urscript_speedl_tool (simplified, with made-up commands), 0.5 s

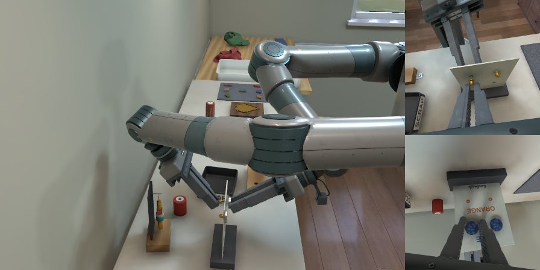R 86 597 774, -88 48 -3, -10 -25 -96, 28. L 30 594 782, 61 79 -7, -11 0 -99, 8. Base. Camera 722, 0 46 89, 100 -1 0

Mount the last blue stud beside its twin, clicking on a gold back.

right: speedl(in_tool([-0.005, 0.000, 0.006, 0.00, 0.00, 0.00]), a=5)
right: rq_move(254)
left: speedl(in_tool([0.005, -0.001, 0.005, 0.00, 0.00, 0.00]), a=5)
left: rq_move(255)
set_base([0.000, 0.000, 0.000])
